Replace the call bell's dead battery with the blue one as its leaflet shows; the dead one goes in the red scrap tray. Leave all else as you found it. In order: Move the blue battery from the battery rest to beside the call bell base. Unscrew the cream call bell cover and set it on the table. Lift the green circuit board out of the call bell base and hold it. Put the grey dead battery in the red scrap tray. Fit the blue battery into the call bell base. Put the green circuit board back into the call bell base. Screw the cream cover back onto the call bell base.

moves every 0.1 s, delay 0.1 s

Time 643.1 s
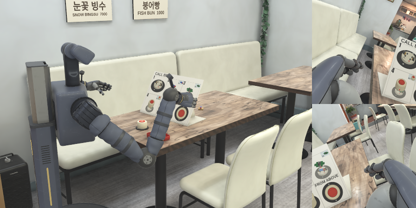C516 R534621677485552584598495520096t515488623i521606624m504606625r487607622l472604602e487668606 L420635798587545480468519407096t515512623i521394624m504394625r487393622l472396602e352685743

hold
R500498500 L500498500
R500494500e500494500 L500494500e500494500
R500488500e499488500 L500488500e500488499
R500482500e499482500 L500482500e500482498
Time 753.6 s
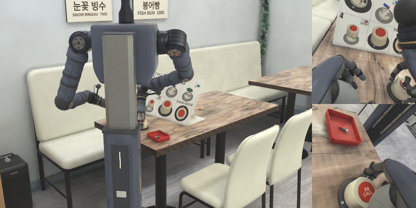C516 R480668725499600501492501400063t515508624i524586625m506585626r490540566l479539559e542591711 L446656744567557453443500418027t515483624i515424626m506457574r490460566l479461560e381618672

R500499500500445499500
R499499501500446499500
R500500500500446499500e478500502
R500499500500458499500e488507496
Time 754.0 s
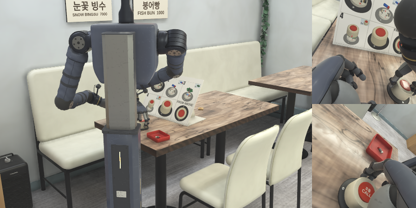C516 R480668725499600500566500425063t515508624i524586625m506585626r490540566l479539559e527586717 L446656744567557453443500418027t515483624i515424626m506457574r490460566l479461560e381618672

R500500499500479499500
hold
L500500500
Rt500508500i500491500m500491500
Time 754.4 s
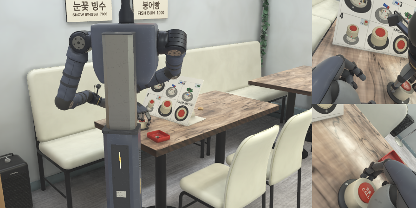C516 R480668725500600500585500447063t515508624i524586625m506585626r490540566l479539559e524588716 L446656744567557453443500418027t515483624i515424626m506457574r490460566l479461560e381618672

Rt500503500i500498500m500498500
Rt501512499i499494500m500494499r500500498l500500499
Rt501522497i499491499m500491498r500500497l500500497
Rt502529494i499486498m500486496l501500497
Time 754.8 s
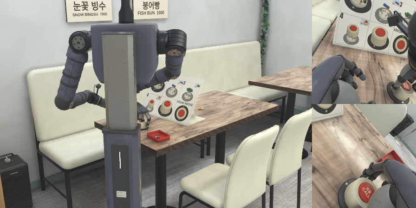C516 R480668725500600500585500447055t515512624i524581625m506582625r490540565l479539559e524588716 L446656744567557453443501418027t515483624i515424626m506457574r490460566l479461560e381618672

R500499499t502528495m500487497r500500497
R500499499500511500500t502530494i499484498m500484497r500500497l501501497
R500499500500532501500
R500500500500546501500i498485498r500500497
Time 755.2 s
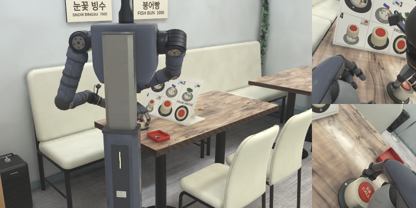C516 R480668725500600500577500437052t515513624i525580625m507580625r490540561l479539555e525588716 L446656744567557453443500418027t515483624i515424626m506457574r490460566l479461560e381618672

R500500500500551500500m499485496r500500497l500500498
R500500500500551500500
R500500500500551500500
R500500500500551500500r499501498l500501498e535510483
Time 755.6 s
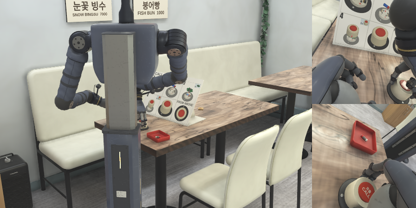C516 R480668725500600500513500401052t515513624i524580625m506580625r491540558l479540553e533593711 L446656744567557453443500418027t515483624i515424626m506457574r490460566l479461560e381618672

R500500500500551501500
R499500500501551501500
R499500500500552500500
R500500500500552500500r500502499l500501499
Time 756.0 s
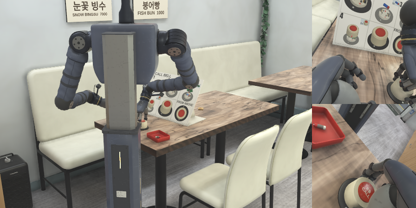C516 R480668725500600500441500419052t516513624i524580625m506580625r490541557l479541551e548598702 L446656744567557453443500418027t515483624i515424626m506457574r490460566l479461560e381618672

R500500500500551500500e535507465
R500500500500551500500
R500500501501551500500
R500500501501551500500
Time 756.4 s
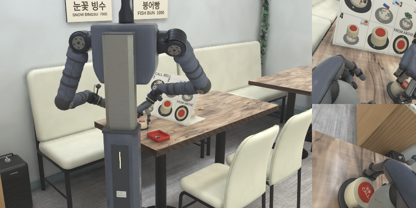C516 R480668725501600500401501483052t516513624i524580625m506580625r490543556l478542550e562602687 L446656744567557453443500418027t515483624i515424626m506457574r490460566l479461560e381618672

R500500500500552501500e505518452
R500500500500552501500
R499500501501552500500
R499499501501552499500
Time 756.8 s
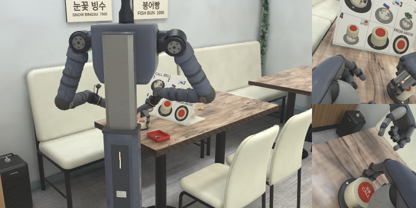C516 R480668725499600499417500556052t516513624i524580625m506580625r490543556l478542550e565609667 L446656744567557453443500418027t515483624i515424626m506457574r490460566l479461560e381618672

R500499501500552499500
R500500501500552499500
R500500500500552499500e438515464
R500500500500552499500t500531493m500486497e449509486
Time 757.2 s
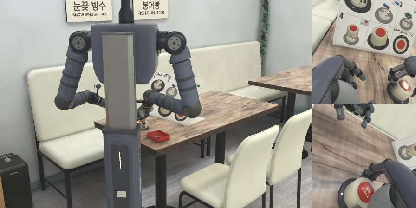C516 R480668725499600499479500598052t516513625i524580625m506580625r490543556l478542550e544621644 L446656744567557453443501418027t515483624i515424626m506457574r490460566l479461560e381618672

R500500501500552499500e448506496
R500500501500546499500e455504504
R501500500500536499500e465501507
R502499500500523499500t505530494m499485496
